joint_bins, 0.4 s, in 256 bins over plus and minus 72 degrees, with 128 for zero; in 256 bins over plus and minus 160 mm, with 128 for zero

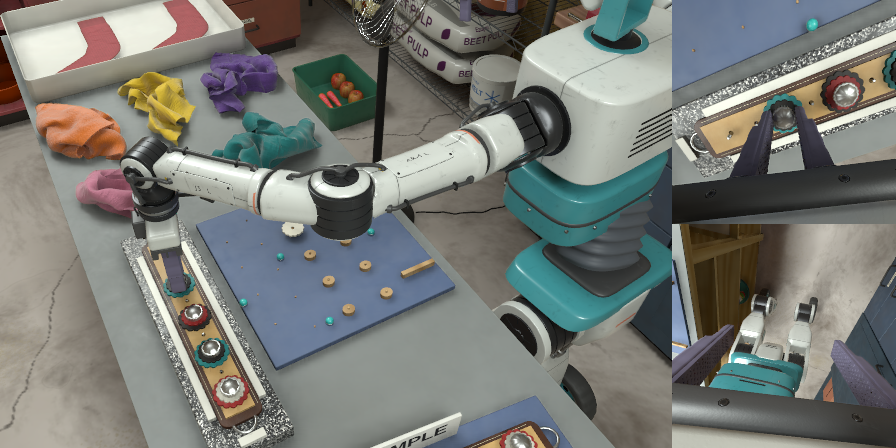R joints 118 22 -96 74 -47 106 -122, 425 -85 280, -29 12 -95, -2 -99 -12, 128. L joints 38 95 -44 60 96 -87 -142, 294 733 62, 0 0 -100, -95 32 0, 29. Torso joints 353. Base. Camera -466 908 923, 59 -40 -71, -56 -83 0

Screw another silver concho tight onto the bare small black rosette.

128 128 128 128 128 128 128 255 128 128 128 128 128 128 128 85 128 128 128 128
